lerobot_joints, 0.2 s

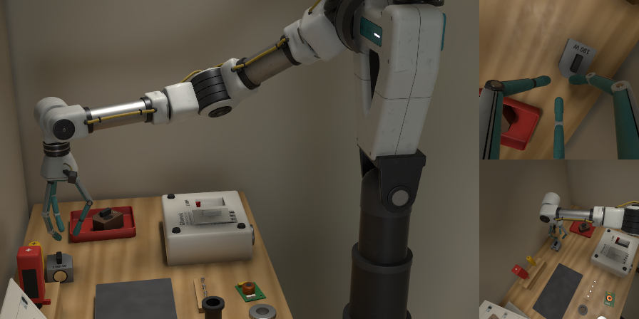R joints 49 30 -47 60 51 -88 21, 663 -358 96, 0 0 -100, 100 -6 0, 35, tips 0 -22 200, 21 12 200, -22 12 199. Torso joints 503. Base. Camera 479 1211 888, -14 -92 -37, -99 15 0
{"j1.pos": 49.2, "j2.pos": 30.0, "j3.pos": -46.8, "j4.pos": 60.3, "j5.pos": 50.7, "j6.pos": -87.9, "j7.pos": 21.2, "grip.pos": 20, "thumb_x.pos": 0.0, "thumb_y.pos": -22.3, "thumb_z.pos": 199.5, "index_x.pos": 20.9, "index_y.pos": 12.5, "index_z.pos": 199.6, "middle_x.pos": -21.5, "middle_y.pos": 12.1, "middle_z.pos": 199.1, "t1.pos": 503.2, "forward.pos": 0.0, "left.pos": 0.0, "turn_left.pos": 0.0}

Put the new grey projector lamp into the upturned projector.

{"j1.pos": 51.8, "j2.pos": 25.9, "j3.pos": -49.4, "j4.pos": 56.7, "j5.pos": 50.6, "j6.pos": -87.3, "j7.pos": 15.1, "grip.pos": 20, "thumb_x.pos": 0.0, "thumb_y.pos": -22.8, "thumb_z.pos": 199.6, "index_x.pos": 21.3, "index_y.pos": 12.6, "index_z.pos": 199.4, "middle_x.pos": -21.5, "middle_y.pos": 12.0, "middle_z.pos": 199.1, "t1.pos": 503.2, "forward.pos": 0.0, "left.pos": 0.0, "turn_left.pos": 0.0}
